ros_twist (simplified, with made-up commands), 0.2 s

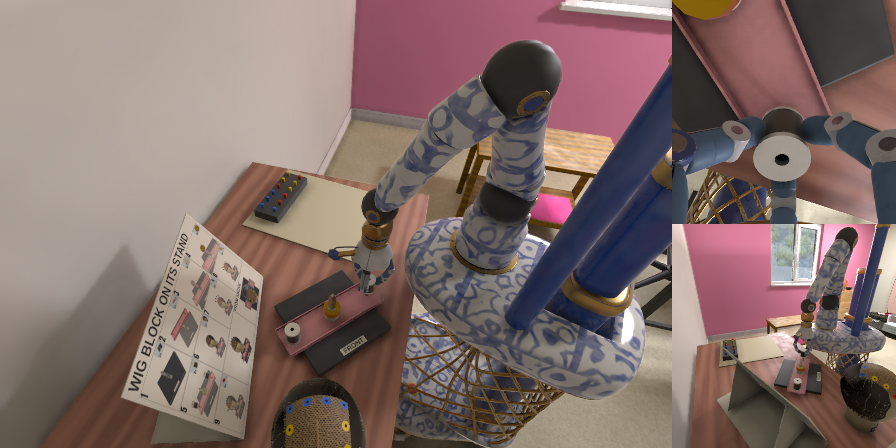R 264 198 80, 0 1 -100, 20 -98 -1, 28, tips 0 -22 145, 19 11 145, -19 11 145. Base. Camera 51 697 823, 37 -59 -71, -84 -55 2

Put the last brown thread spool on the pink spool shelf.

twist: {linear: {x: 0.000, y: -0.001, z: -0.059}, angular: {x: 0.00, y: 0.00, z: 0.00}}
gripper: {position: 0.013}
thumb: {thumb_x: 0.000, thumb_y: 0.000, thumb_z: 0.000}
index: {index_x: 0.000, index_y: 0.000, index_z: 0.000}
middle: {middle_x: 0.000, middle_y: 0.000, middle_z: 0.000}
cmd_vel: {linear: {x: 0.000, y: 0.000}, angular: {z: 0.00}}
